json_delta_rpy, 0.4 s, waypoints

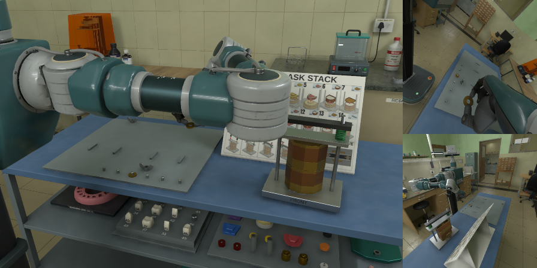R 343 -289 1036, -1 0 -100, 13 99 0, 10, tips 18 29 107, 18 63 108, 6 45 64, -10 43 57, -22 41 52. Base. Camera -450 -585 1397, 86 29 -41, 31 -95 -2

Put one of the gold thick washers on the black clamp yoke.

{"arm": {"position": {"x": 9.0, "y": -80.7, "z": 59.2}, "rotation": {"roll": -0.2, "pitch": 0.1, "yaw": -18.7}, "grip": 0.00, "thumb": {"thumb_x": 0.0, "thumb_y": 12.0, "thumb_z": -7.0}, "index": {"index_x": 2.4, "index_y": -11.9, "index_z": -6.4}, "middle": {"middle_x": 0.0, "middle_y": 0.0, "middle_z": -1.0}, "ring": {"ring_x": -1.0, "ring_y": 0.0, "ring_z": -1.0}, "little": {"little_x": 0.1, "little_y": 0.5, "little_z": -0.5}}}
